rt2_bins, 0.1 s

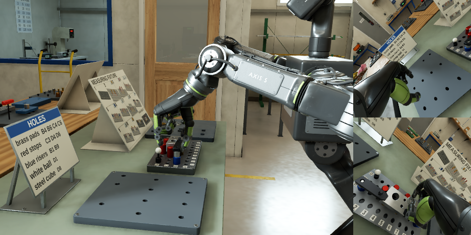R 468 -20 96, 0 0 -100, 100 7 0, 9, tips 17 29 107, 18 63 109, 6 44 63, -11 43 57, -22 42 51. L 423 386 156, 0 0 -100, -99 17 0, 28, tips 15 -17 124, 15 -77 125, 6 -43 75, -10 -40 66, -22 -39 60. Base. Camera 296 1172 399, 14 -96 -22, -99 -15 2

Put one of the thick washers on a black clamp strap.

0 125 143 128 128 127 129 255 128 128 128 128 128 128 128 128 128 128 128 128 128 128 128 128 128 128 128 128 128 180 128 128 128 128 128 128 128 128 128 128 128 128 128 128 128 128 128 128
